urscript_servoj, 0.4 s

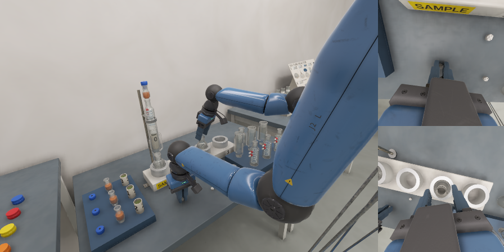R joints -20 34 65 0 -79 1, 673 1 143, 33 12 -94, 34 -94 0, 53. L joints 5 7 84 3 -82 -16, 517 246 16, 17 -3 -99, -17 -98 0, 12. Torso joints 655. Camera 41 509 533, 76 -53 -39, -60 -80 -9
servoj([-0.3517, 0.5972, 1.1297, -0.0044, -1.3728, 0.0088]) # right
rq_move(111) # right
servoj([0.0935, 0.1256, 1.4743, 0.0459, -1.4345, -0.2714]) # left
rq_move(223) # left
set_torso([0.655])

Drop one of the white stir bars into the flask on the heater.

servoj([-0.3837, 0.3882, 1.4996, -0.0144, -1.4201, 0.0308]) # right
servoj([0.0642, 0.1386, 1.5213, 0.0403, -1.4926, -0.2394]) # left
rq_move(234) # left
